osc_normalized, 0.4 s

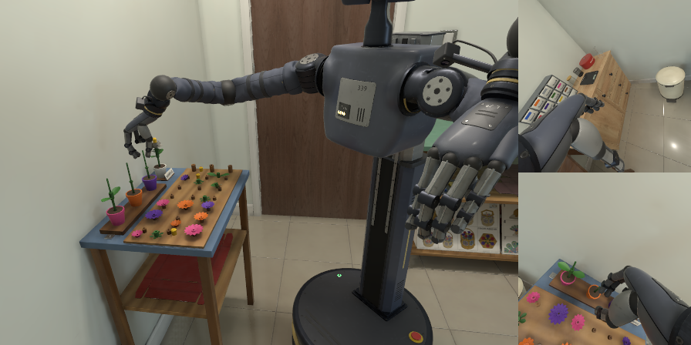R 619 -396 218, 2 7 -100, 71 -70 -4, 23, tips 14 28 124, 24 66 125, 7 66 125, -10 40 66, -21 39 60. L 423 441 360, 0 0 -100, -100 0 0, 96, tips 15 12 123, 21 -106 124, 4 -106 125, -13 -107 122, -28 -104 102. Base. Camera 803 624 588, -46 -78 -43, -85 53 -5

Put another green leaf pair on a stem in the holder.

[-0.549, -0.091, -0.314, 0.203, -0.047, 0.524, 0.52, 0.000, 0.000, 0.000, 0.000, 0.000, 0.000, 0.000, 0.000, 0.000, 0.000, 0.000, 0.000, 0.000, 0.000, 0.000, 0.000, 0.000, 0.000, 0.000, 0.000, 0.000, -1.00, 0.000, 0.000, 0.000, 0.000, 0.000, 0.000, 0.000, 0.000, 0.000, 0.000, 0.000, 0.000, 0.000, 0.000, 0.000, 0.000, 0.000, 0.000]
